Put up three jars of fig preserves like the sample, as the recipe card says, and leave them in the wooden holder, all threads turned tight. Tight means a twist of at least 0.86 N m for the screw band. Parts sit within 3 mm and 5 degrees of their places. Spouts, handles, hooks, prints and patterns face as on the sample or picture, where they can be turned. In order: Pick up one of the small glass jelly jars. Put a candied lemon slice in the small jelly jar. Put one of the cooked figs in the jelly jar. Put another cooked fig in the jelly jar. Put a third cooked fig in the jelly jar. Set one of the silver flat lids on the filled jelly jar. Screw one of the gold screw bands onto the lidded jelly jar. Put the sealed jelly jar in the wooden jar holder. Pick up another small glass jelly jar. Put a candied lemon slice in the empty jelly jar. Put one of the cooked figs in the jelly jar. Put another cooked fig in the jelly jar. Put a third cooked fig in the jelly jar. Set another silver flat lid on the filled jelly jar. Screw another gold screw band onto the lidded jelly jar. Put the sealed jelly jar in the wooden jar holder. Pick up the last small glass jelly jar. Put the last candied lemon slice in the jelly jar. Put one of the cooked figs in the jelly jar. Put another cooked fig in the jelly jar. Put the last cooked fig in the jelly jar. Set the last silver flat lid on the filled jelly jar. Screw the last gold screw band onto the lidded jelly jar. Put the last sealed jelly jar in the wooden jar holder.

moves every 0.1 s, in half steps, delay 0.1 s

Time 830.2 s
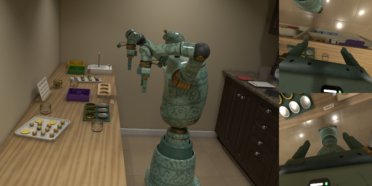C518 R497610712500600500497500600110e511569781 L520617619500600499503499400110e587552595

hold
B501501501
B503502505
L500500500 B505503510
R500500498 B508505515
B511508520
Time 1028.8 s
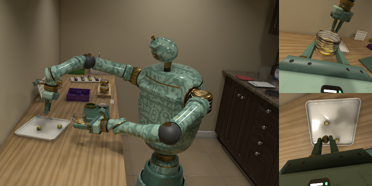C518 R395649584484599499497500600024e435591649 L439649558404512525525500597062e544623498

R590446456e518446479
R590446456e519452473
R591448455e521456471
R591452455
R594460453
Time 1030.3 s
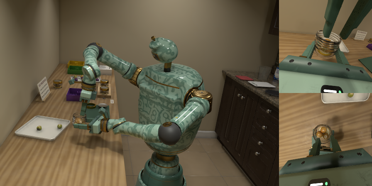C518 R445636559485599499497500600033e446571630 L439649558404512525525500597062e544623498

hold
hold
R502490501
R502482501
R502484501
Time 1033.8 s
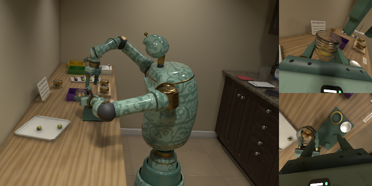C518 R441633663490599505549501587073e479570721 L424649650435512575576500565062e476623540

R558504580498490492500
R556516578498488492500
R545544562498488492500
R532572541498488492500
R522590527498488492500
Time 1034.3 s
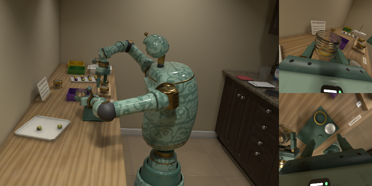C518 R454640682495600501539501592073e492578742 L424649650435512575576500565062e476623540

R515590519498490494500
R512578513499492496500
R508562508499494496500
R505534505499496498500
hold
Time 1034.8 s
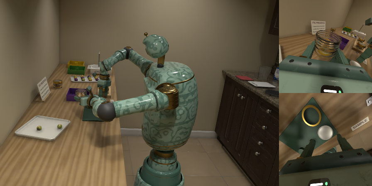C518 R458661686500600500532500595073e492591748 L424649650435512575576500565062e476623540

hold
R502498499
R502502499
R502520499
R501540498
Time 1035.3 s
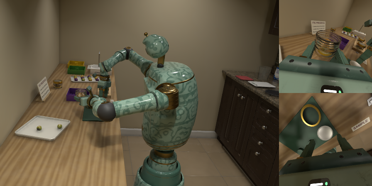C518 R458662686500600500531500595073e492592748 L424649650435512575576500565062e476623540

R499548498
R499544498
R502536499
R502526499500500500500
R502512499
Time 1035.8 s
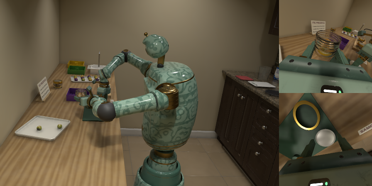C518 R458673686500600500531500595073e489597747 L424649650435512575576500565062e476623540

hold
hold
R500500500500500500497
R500500500
R502498499500500500497
R502498499
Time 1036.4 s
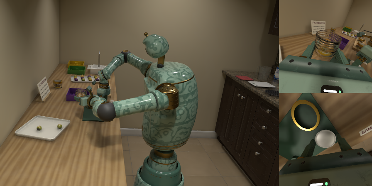C518 R457675686500600500531500595070e489598747 L424649650435512575576500565062e476623540

R500498500500500500497
hold
R502500499500500500497
hold
hold
hold
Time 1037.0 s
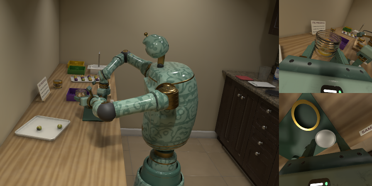C518 R458674686500600500531500595065e489598747 L424649650435512575576500565062e476623540

R497470495
R488440487
R478422471
R468416457
R463414452
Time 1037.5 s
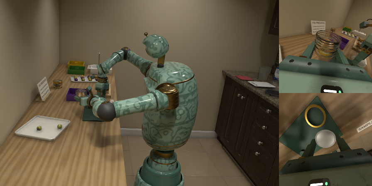C518 R454662681500600500531500595065e488592744 L424649650435512575576500565062e476623540

R463416452
R464416451
R462414450
R460420449
R454428442
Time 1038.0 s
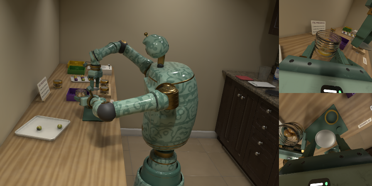C518 R443638668501600500531500595065e481578731 L424649650435512575576500565062e476623540

R447448433
R444468428
R447486433
R459496445
R475500467
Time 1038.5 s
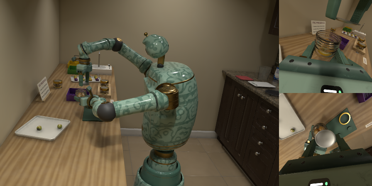C518 R429628650501600500531499595065e472572709 L424649650435512575576500565062e476623540

hold
hold
hold
hold
hold
R502524501501500502500
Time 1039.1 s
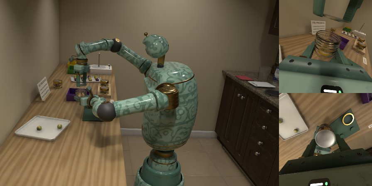C518 R427628648500600500531500595065e471573704 L424649650435512575576500565062e476623540

R502548501
R501548502
R500532500
R502516499 L502498499
R502506499500500500509
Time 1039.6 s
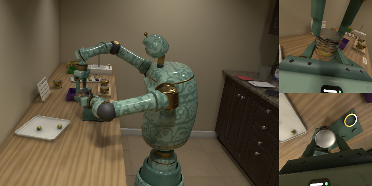C518 R427637648500600500531500595065e469577706 L424649650435512575576500565062e476623540

R502502501
hold
hold
R502498499
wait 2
R504484509500494500506
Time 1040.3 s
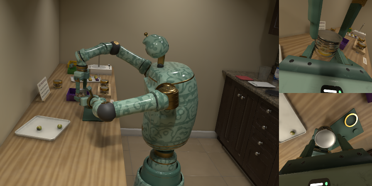C518 R427638648500600500531500595074e469577706 L424649650435512575576500565062e476623540

R508470521501484502500
R509476533501474502500
R511490543501466502500
R512496546501462504500
R515498548501462504500
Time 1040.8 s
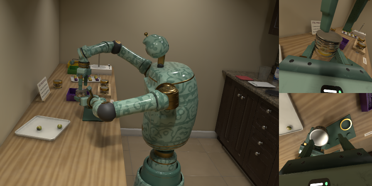C518 R428634654498600500513500599080e471577713 L424649650435512575576500565062e476623540

R515498548501462502500
R514498546501464502500
R512498546499464502500
R514498544499462502500
R514500544501462502500
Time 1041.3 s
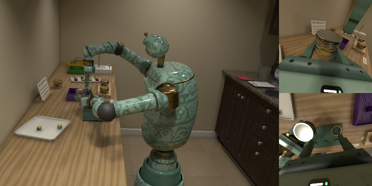C518 R432634667495600498478500597080e476582727 L424649650435512575576500565062e476623540

R513504542501464502500
R512510538499464502500
R511514534499462502500
R510522528499462502500
R508526521499464502500
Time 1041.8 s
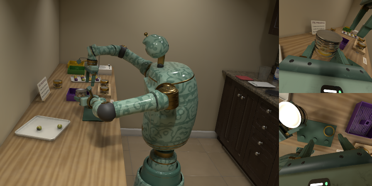C518 R435636678493600495444500583080e482589738 L424649650435512575576500565062e476623540

R507532517498464501500
R506538513498462501500
R505542511498462501500
R504544507497464503500
R504546507497462503500
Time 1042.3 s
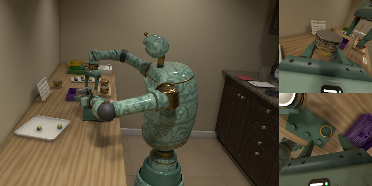C518 R436645683494599491419501558080e485598743 L424649650435512575576500565062e476623540

R506548507498462501500
R504548507498462501500
R504546507497464503500
R504538507497468503500
R503530505498474501500
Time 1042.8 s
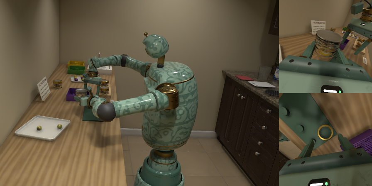C518 R437659685497599486404500526080e487607746 L424649650435512575576500565062e476623540

R502516501500486500500
hold
hold
hold
R501524498
